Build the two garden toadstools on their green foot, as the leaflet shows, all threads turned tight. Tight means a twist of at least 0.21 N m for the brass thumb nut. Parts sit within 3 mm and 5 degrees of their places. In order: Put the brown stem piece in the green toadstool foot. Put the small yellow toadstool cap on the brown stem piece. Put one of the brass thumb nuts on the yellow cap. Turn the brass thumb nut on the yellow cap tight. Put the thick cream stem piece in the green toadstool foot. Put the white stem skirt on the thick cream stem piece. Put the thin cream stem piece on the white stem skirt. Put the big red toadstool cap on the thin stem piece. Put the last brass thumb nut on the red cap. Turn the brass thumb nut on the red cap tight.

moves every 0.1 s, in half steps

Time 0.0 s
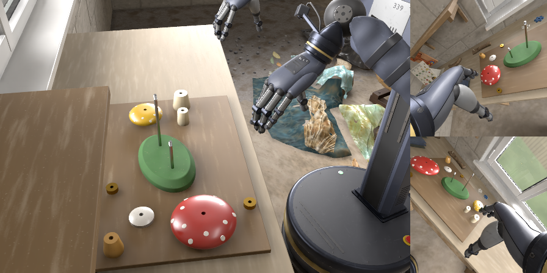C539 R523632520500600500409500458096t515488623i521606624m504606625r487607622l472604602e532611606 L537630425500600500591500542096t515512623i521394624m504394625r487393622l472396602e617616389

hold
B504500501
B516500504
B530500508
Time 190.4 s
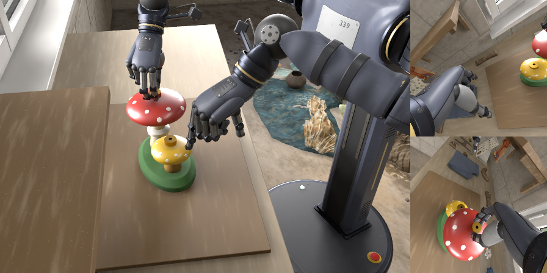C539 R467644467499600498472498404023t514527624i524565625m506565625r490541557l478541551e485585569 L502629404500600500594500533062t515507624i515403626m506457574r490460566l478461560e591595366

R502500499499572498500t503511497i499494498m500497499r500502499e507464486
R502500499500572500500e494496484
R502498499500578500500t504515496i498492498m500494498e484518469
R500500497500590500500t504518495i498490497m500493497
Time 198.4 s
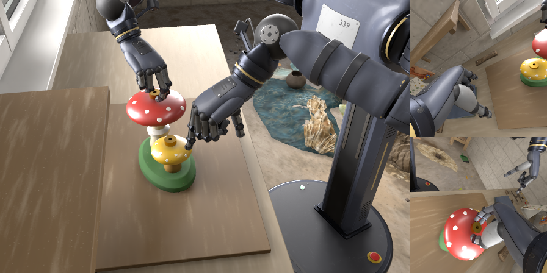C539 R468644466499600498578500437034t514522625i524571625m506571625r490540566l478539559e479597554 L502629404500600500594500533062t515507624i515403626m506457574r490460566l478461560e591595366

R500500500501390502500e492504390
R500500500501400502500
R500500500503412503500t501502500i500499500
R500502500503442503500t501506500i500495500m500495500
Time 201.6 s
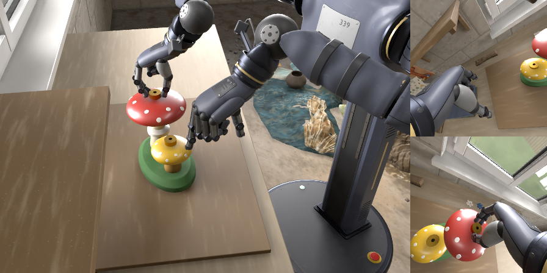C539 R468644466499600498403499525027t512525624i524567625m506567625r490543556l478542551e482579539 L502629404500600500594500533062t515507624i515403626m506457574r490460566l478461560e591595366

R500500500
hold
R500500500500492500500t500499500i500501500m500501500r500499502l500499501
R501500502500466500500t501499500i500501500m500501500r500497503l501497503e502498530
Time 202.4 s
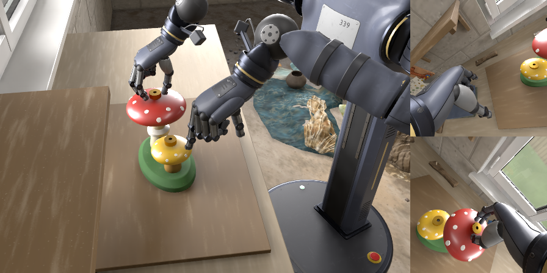C539 R468644466499600499408499460033t515523624i524571625m506571625r490540562l478540557e482582555 L502629404500600500594500533062t515507624i515403626m506457574r490460566l478461560e591595366

R500500500500410500500r500500502l501499504
R500500500498420501500r500500502e510522556
R500498500498438501500r500500502
R500498500498468501500r500500502
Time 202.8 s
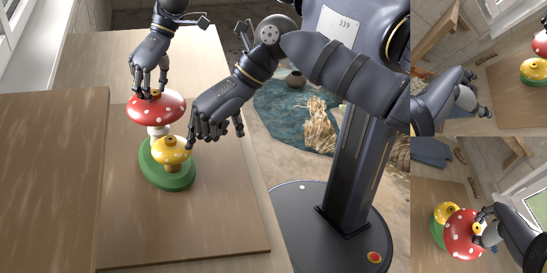C539 R468644466499600499441498419034t515523624i524571625m506571625r490540565l479539560e484586567 L502629404500600500594500533062t515507624i515403626m506457574r490460566l478461560e591595366

hold
hold
hold
R500500500500500500500
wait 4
R501500502502500499500
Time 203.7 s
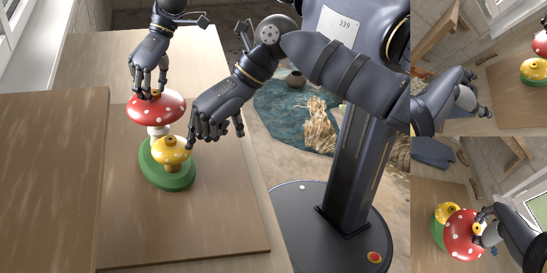C539 R468644466499600498442498418034t515523624i524571625m506571625r490540566l479539560e484587568 L502629404500600500594500533062t515507624i515403626m506457574r490460566l478461560e591595366

R501500502503498497500
R500500500503490497500
R500500500502484499500t500504500i500497500m500496500
R500500500500488500500t500505500i500496500
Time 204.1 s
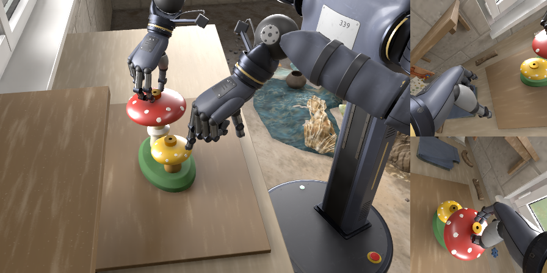C539 R468644466501600500448500415032t515523624i524570625m506570625r490540566l479539560e484587568 L502629404500600500594500533062t515507624i515403626m506457574r490460566l478461560e591595366

Rt500501500i500499500m500499500
Rt501508498i499497499m500497499r500500499l500500499
R502500499500502500500t502516496i499494499m500494498r500500497l500500497
Rt503525492i499488497m499489496l501500497
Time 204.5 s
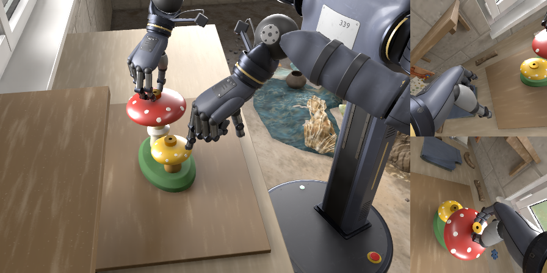C539 R468644467501600500449500414024t515528624i523566625m506566624r491540564l479539558e484587568 L502629404500600500594500533062t515507624i515403626m506457574r490460566l478461560e591595366

Rt504532488i498486496m499486495r500500497l501501497
Rr500500497l501501497
Rt504532487i498485495m500486494
Rr500500497l500500498
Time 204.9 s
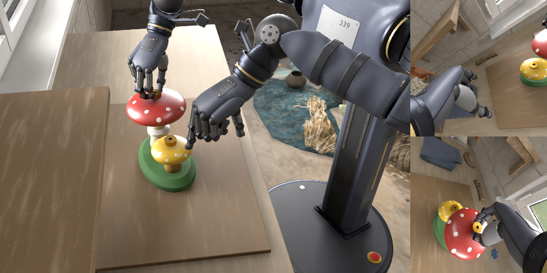C539 R468644467500600500449500414021t515529624i523565625m506565624r491540560l479540554e484587568 L502629404500600500594500533062t515507624i515403626m506457574r490460566l478461560e591595366

Rl500500498
R499500498500508500500r499501497l500500498
R499500498500518500500
R499500498500522500500
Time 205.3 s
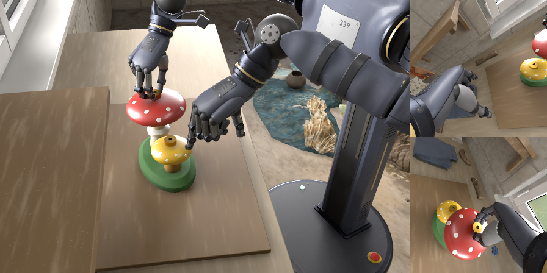C539 R468644467501600500442500419021t514529624i524565625m506565624r490541557l479540552e484587567 L502629404500600500594500533062t515507624i515403626m506457574r490460566l478461560e591595366

R499500498501522502500r500501499l500501499
R499500498501522502500
R497500500500522500500e500486487
R497498500t508532487r500502499l500501499
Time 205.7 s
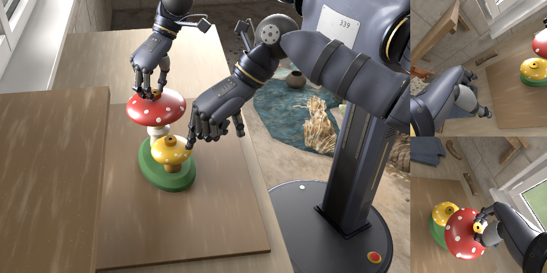C539 R468644466500600500430500428021t511529624i524564624m506566624r490541557l478541551e484585565 L502629404500600500594500533062t515507624i515403626m506457574r490460566l478461560e591595366

hold
hold
Rt510532487m499485494
hold
hold
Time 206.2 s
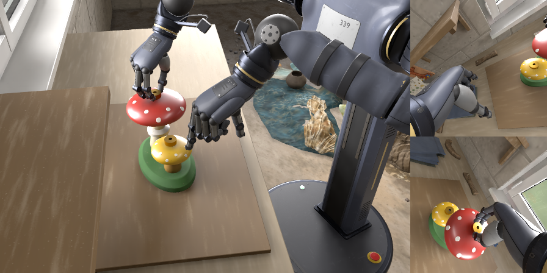C539 R468644466500600500430501428021t512529624i524564624m506566625r490543556l478542551e484584564 L502629404500600500594500533062t515507624i515403626m506457574r490460566l478461560e591595366

hold
R497500500500510500500t510532487
R497500500498516501500
hold
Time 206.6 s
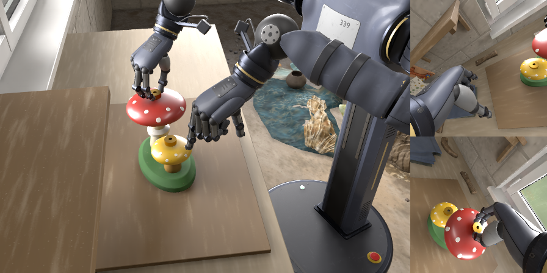C539 R468644466501600500427500431021t512529624i524564624m506565624r490543556l478542551e484584564 L502629404500600500594500533062t515507624i515403626m506457574r490460566l478461560e591595366

Rt511532486
hold
hold
hold
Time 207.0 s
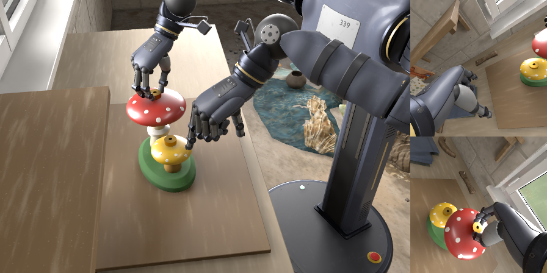C539 R468644466500600500426500433021t513529624i524564625m506565624r490543556l478542551e484584564 L502629404500600500594500533062t515507624i515403626m506457574r490460566l478461560e591595366

hold
hold
R497500500500512500500
R497500500500522500500
R499498498500524500500
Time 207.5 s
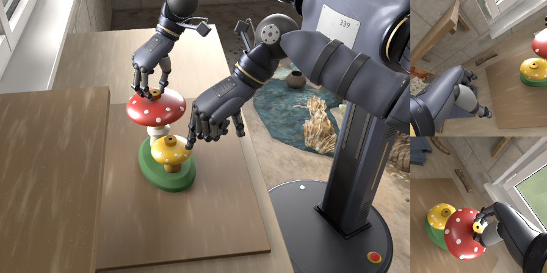C539 R468644466500600500420500440021t514529624i524564625m506565624r490543556l478542551e483584562 L502629404500600500594500533062t515507624i515403626m506457574r490460566l478461560e591595366

R499498498500524500500
R497500500500516500500
hold
Rt511532486i497485495
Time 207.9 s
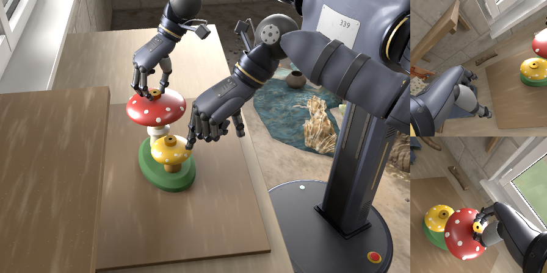C539 R468644466500600500415500447021t513529624i524564625m506565624r490543556l478542551e483583560 L502629404500600500594500533062t515507624i515403626m506457574r490460566l478461560e591595366

hold
hold
hold
hold
R497500500500512500500
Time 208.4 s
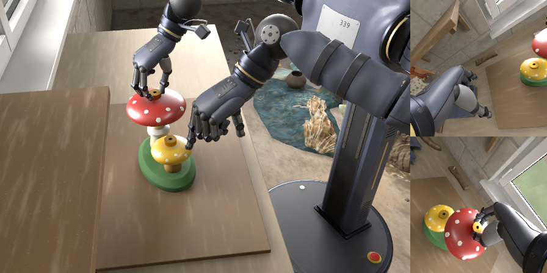C539 R468644466500600500415500448021t514529624i524565625m506565624r490543556l478542551e483583560 L502629404500600500594500533062t515507624i515403626m506457574r490460566l478461560e591595366

R499500498500520500500
R499500498501524502500
R497500500501522502500
R498500501500516500500t512532486
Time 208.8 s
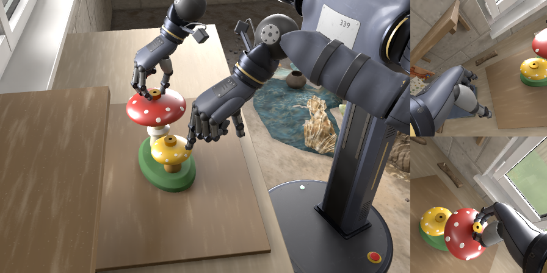C539 R468644466500600500408500460021t513529624i524565625m506565625r490543556l478542551e483582557 L502629404500600500594500533062t515507624i515403626m506457574r490460566l478461560e591595366

Re502490493
hold
hold
hold
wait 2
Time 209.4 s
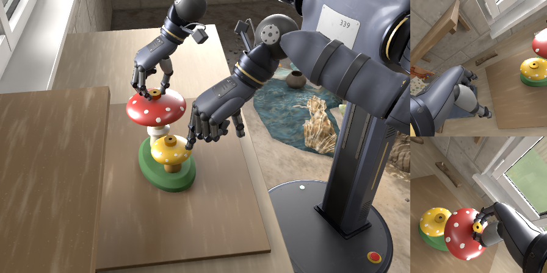C539 R468644466500600500408500462021t514529624i524565625m506565625r490543556l478542551e483581556 L502629404500600500594500533062t515507624i515403626m506457574r490460566l478461560e591595366

R497500500500510500500
R497500500500518500500
R497500500500522500500
R497500500500520500500
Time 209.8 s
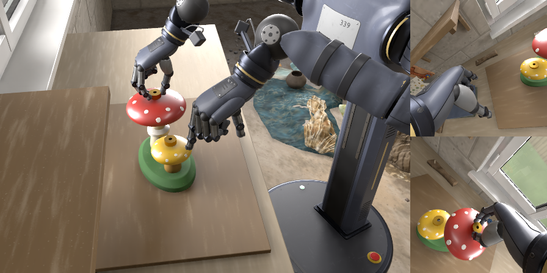C539 R468644466500600500404500472021t514529624i524565625m506565625r490543556l478542551e483580553 L503629404500600500594500533062t515507624i515403626m506457574r490460566l478461560e591595366

R498500501500514500500t513533486i497484494
hold
hold
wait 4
R498500501500514500500
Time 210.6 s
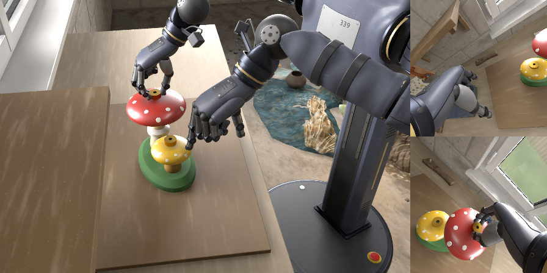C539 R468644466500600500403500475021t514529624i524564625m506565625r490543556l478542551e483580552 L502629404500600500594500533062t515507624i515403626m506457574r490460566l478461560e591595366

R498500501500522500500
R498500501500518500500
hold
R498500501
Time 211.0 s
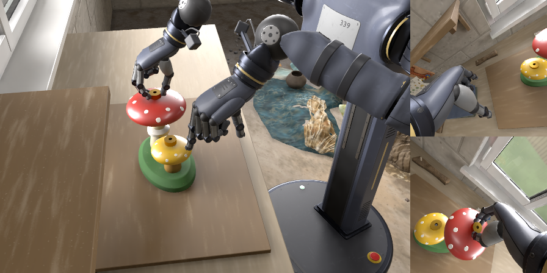C539 R468644466500600500401500485021t514529624i524564625m506565625r490543556l478542551e482580550 L502629404500600500594500533062t515507624i515403626m506457574r490460566l478461560e591595366

hold
hold
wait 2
R498500501500510500500
R498500501500514500500
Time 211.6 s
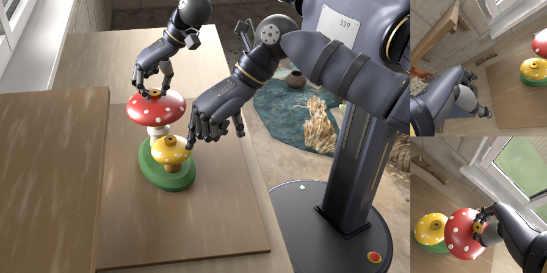C539 R468644466500600500401500487021t514529624i524564625m506565625r490543556l478542551e482580549 L502629404500600500594500533062t515507624i515403626m506457574r490460566l478461560e591595366

R498500501500512500500
Rt514533485i496483494
hold
hold
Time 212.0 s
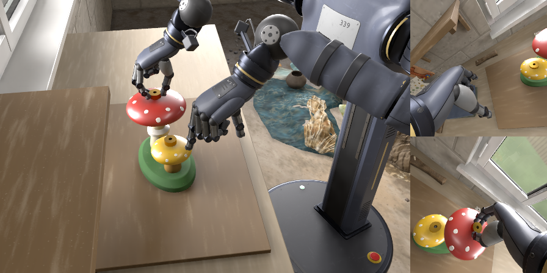C539 R468644466500600500400500491021t514529624i524565625m506565625r490543556l478542551e482580548 L502629404500600500594500533062t515507624i515403626m506457574r490460566l478461560e591595366

hold
hold
hold
R498500501502510499500
R498500501502516499500
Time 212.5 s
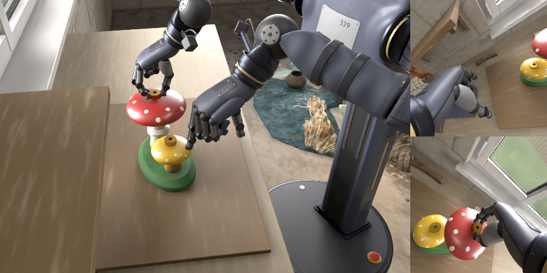C539 R468644466500600500400500494021t514529624i524565625m506565625r490543556l478542551e482579547 L502629404500600500594500533062t515507624i515403626m506457574r490460566l478461560e591595366

R498500501500512500500
hold
hold
Rt503529487i497485494m500485493
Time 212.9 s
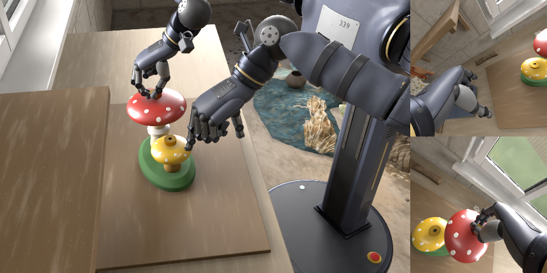C539 R467644466500600500400500498000t529553615i521558623m505560623r490543556l478542551e482579546 L502629404500600500594500533062t515507624i515403626m506457574r490460566l478461560e591595366

Rt490514494i499489496m500486494
Rt490507498i500490497m500489496
hold
Rt491509496i500488496m500489495
Rt491510496i500487496m500488495
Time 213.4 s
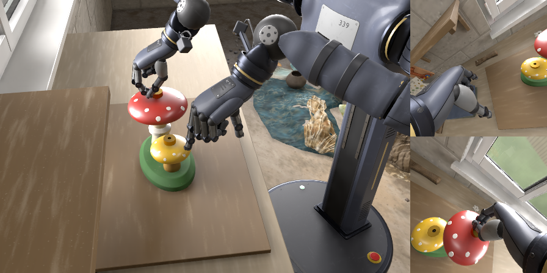C539 R467644467500600500400500499000t529553617i523557624m506557623r490543556l478542551e482579546 L502629404500600500594500533062t515507624i515403626m506457574r490460566l478461560e591595366

Rm500488495
R503498500500500500500t491511495i498486495m499487495
Rt491513494m499486494
Ri498485494
Rt492514493m500488494
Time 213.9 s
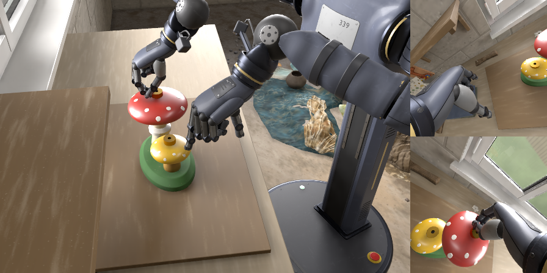C539 R466644467500600500400500499000t528553618i523558625m506554623r490543556l478542551e482580546 L502629404500600500594500533062t515507624i515403626m506457574r490460566l478461560e591595366

Rt494513493i498484494
Rt492507496i498488495m500493496r500500501l500500501
Rt492488504i499500499m500506500r500499504l501499503
Rt490472506i501512501m500514501r500499506l501498507
Rt490470506i501514501m500515502r500498508l500498505
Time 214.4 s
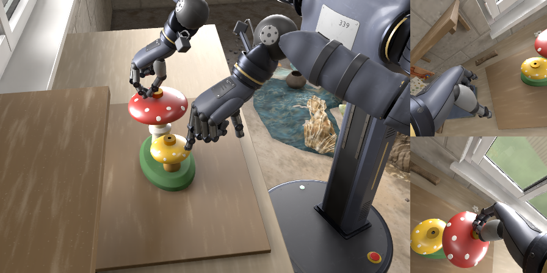C539 R466644466500600499400500499001t524548618i523565626m506563624r490542561l479540556e482580546 L502629404500600500594500533062t515507624i515403626m506457574r490460566l478461560e591595366

Rt488465506m500512502
Rt489466505i500504500r500499503l500500502
Rt490472503r500500502
Rt491481501l501500502
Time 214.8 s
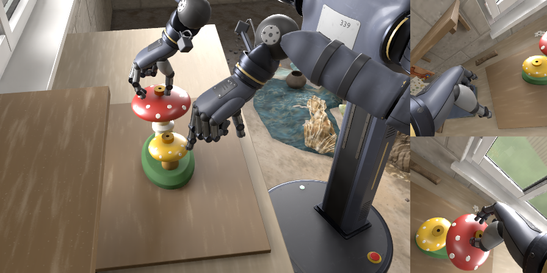C539 R467644466500600500400500499046t512511624i524572626m506572626r490540566l478539558e482579546 L503629404500600500594500533062t515507624i515403626m506457574r490460566l478461560e591595366

Rt498499501i500499500
Rt503510501
Rt504513500
hold
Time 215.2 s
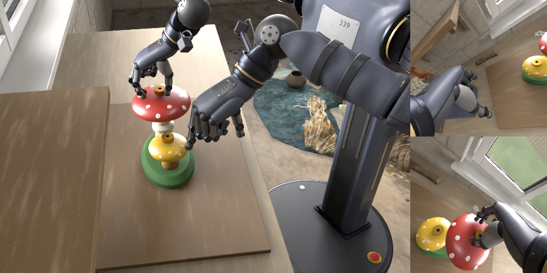C539 R467644467500600500400500499041t513516625i524571626m506572626r490541567l479539559e482579546 L502629404500600500594500533062t515507624i515403626m506457574r490460566l478461560e591595366

Rt502508499
Rt502507499
Rt501507499
hold
Rt499505499
hold
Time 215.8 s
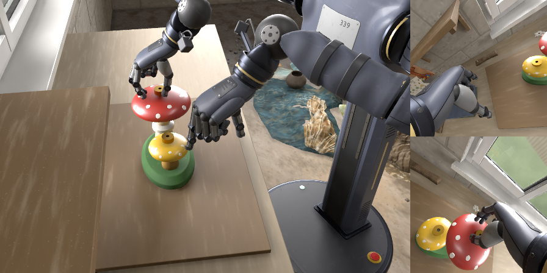C539 R467644466500600500400500499035t517522624i524571626m506572626r490541567l479539559e482579546 L502629404500600500594500533062t515507624i515403626m506457574r490460566l478461560e591595366

hold
R505484496t498504500
R511466491500498500500
R512460498t498503500
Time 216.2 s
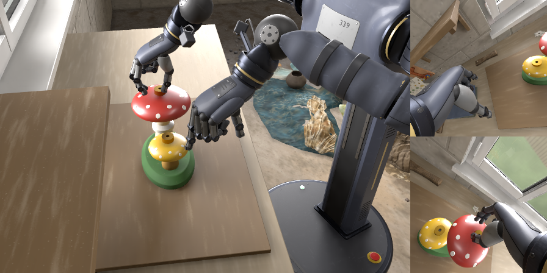C539 R468639465500600500400500498031t515526624i524571626m506572626r490541567l479539559e483578545 L502629404500600500594500533062t515507624i515403626m506457574r490460566l478461560e591595366

R510462509500498500500t500498500
R515462527500494500500t500497500
R519456544500488500500t500497500
R523450559500486500500t500498500
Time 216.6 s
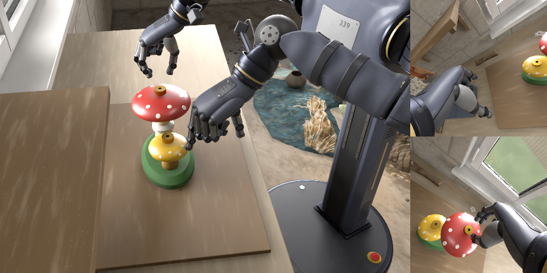C539 R472630473500600500400500492033t515523624i524571626m506572626r490541567l479539559e485575553 L502629404500600500594500533062t515507624i515403626m506457574r490460566l478461560e591595366

R528444568500486500500e525484580
R529448569502486499500e528490583
R529458567502486499500e527502579
R524474553502488499500e522508565
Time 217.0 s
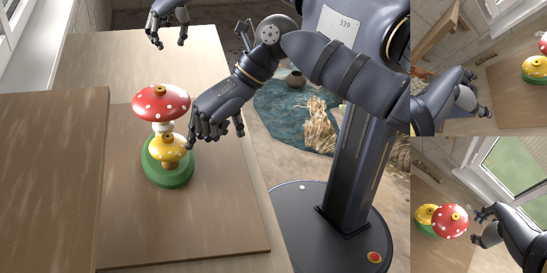C539 R477621486500600500402500483034t515522624i524571626m506572626r490541567l479539559e490574571 L502629404500600500594500533062t515507624i515403626m506457574r490460566l478461560e591595366

R515486540502492499500
R508494522500496500500
R504498507500498500500
hold
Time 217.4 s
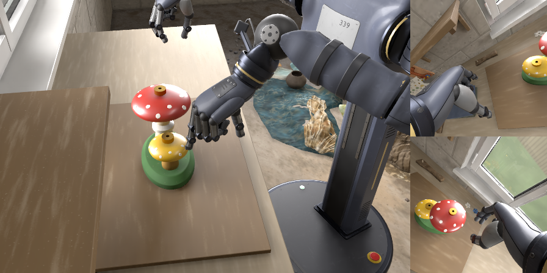C539 R480619492500600500402500478034t515522624i524571626m506572626r490541567l479539559e493575577 L502629404500600500594500533062t515507624i515403626m506457574r490460566l478461560e591595366

hold
hold
hold
hold
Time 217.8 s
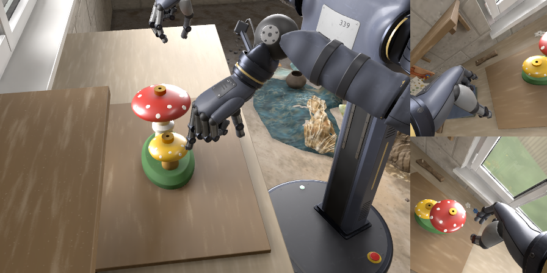C539 R480619491500600500402500478034t515522624i524571626m506572626r490541567l479539559e493575577 L502629404500600500594500533062t515507624i515403626m506457574r490460566l478461560e591595366

hold
hold
hold
hold
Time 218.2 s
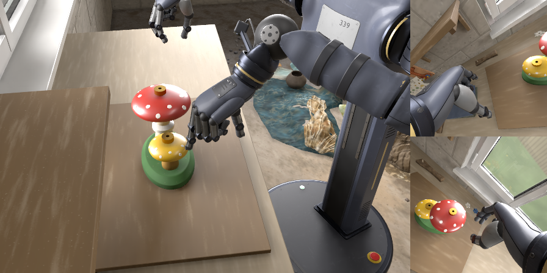C539 R480619491500600500402500478034t515522624i524571626m506572626r490541567l479539559e493575577 L502629404500600500594500533062t515507624i515403626m506457574r490460566l478461560e591595366

done
